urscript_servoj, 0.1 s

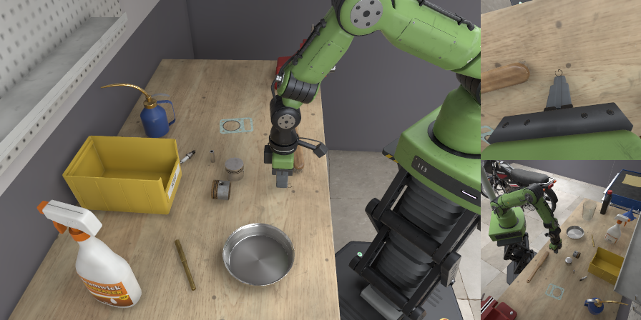R joints 37 56 -4 104 -4 20 7, 332 -261 12, -1 0 -100, 71 70 -1, 0. Torso joints 340. Camera 791 198 687, -43 -60 -68, -79 62 -5
servoj([0.6524, 0.9814, -0.0753, 1.8146, -0.0617, 0.3475, 0.1186])
rq_move(255)
set_torso([0.340])

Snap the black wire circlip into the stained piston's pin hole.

servoj([0.6489, 0.9761, -0.0745, 1.8345, -0.0601, 0.3345, 0.1208])
